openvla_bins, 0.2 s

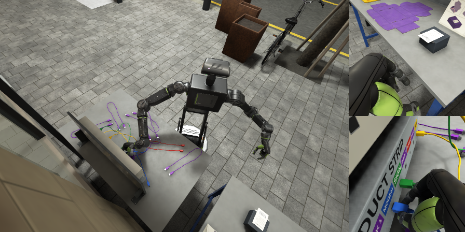R -401 302 1282, -48 82 30, -73 -57 39, 2, tips 15 35 124, 16 59 125, 7 45 62, -10 43 56, -22 42 51. L 628 303 1226, -56 69 45, -54 -72 44, 18, tips 15 -24 124, 15 -70 125, 6 -44 74, -9 -40 66, -21 -39 59. Base. Camera 1310, 8 -56 -82

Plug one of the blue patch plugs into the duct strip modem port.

126 128 131 122 123 131 0 128 128 128 128 128 128 128 128 128 128 128 128 128 128 128 128 128 128 128 128 128 48 128 128 128 128 128 128 128 128 128 128 128 128 128 128 128 128 128 128
